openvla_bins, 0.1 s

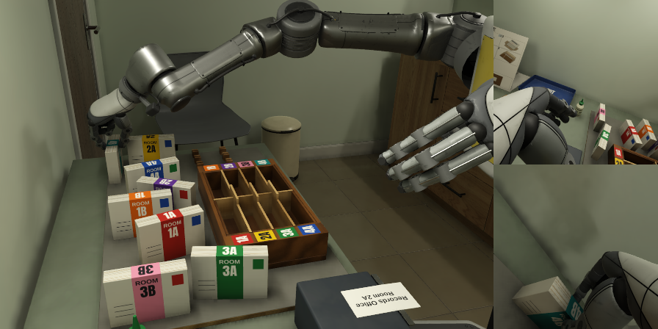R -318 -49 1051, -8 66 75, -98 8 -18, 12, tips 15 30 134, 17 70 136, 7 47 80, -11 44 71. L 204 -24 517, -46 37 81, 72 -38 58, 104, tips 9 10 133, 25 -112 135, 6 -113 135, -11 -113 131. Base. Camera 484, 0 -91 -42

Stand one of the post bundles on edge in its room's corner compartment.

128 128 128 128 128 128 0 128 134 126 129 124 126 128 128 126 128 128 127 128 128 128 128 128 128 255 128 128 128 128 128 128 128 128 128 128 128 128 128 128 128
